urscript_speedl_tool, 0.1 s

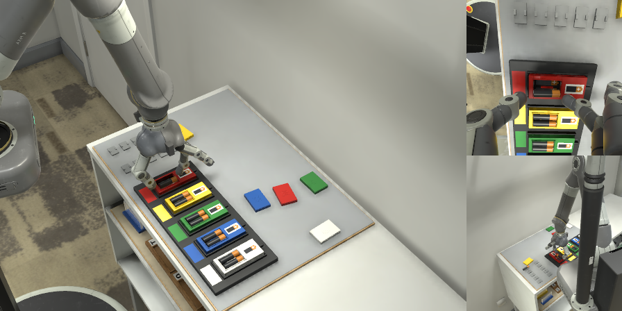R -199 1173 1161, 3 100 1, 83 -3 55, 58, tips 0 -41 176, 30 107 171, 0 40 178, -30 114 165. Base. Camera 1248, -2 69 72, 100 2 0

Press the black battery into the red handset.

speedl(in_tool([0.001, -0.113, -0.002, -0.05, 0.06, -0.07]), a=5)
rq_move(159)
set_thumb([0.000, 0.000, 0.000])
set_index([0.000, 0.020, -0.013])
set_middle([0.000, -0.004, 0.010])
set_ring([0.000, 0.024, -0.023])
set_base([0.000, 0.000, 0.00])
